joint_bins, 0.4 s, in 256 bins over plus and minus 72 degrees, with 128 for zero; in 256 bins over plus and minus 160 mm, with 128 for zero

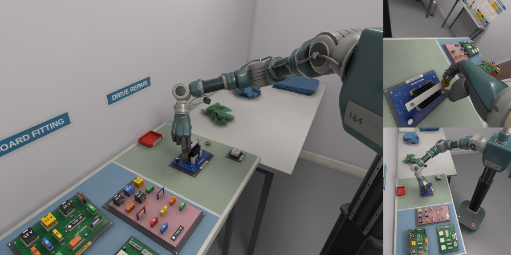R joints -5 63 -3 76 102 -78 -97, 374 -451 101, -1 -1 -100, 22 97 -1, 26, tips 15 27 124, 25 67 126, 6 67 126, -10 43 56, -22 42 51. Torso joints 889. Base. Camera 542 304 681, -21 -82 -53, -97 24 1

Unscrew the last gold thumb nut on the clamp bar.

83 126 157 158 108 182 207 87 128 127 128 127 128 128 128 129 128 128 125 134 128 127 134 128 128 128 128
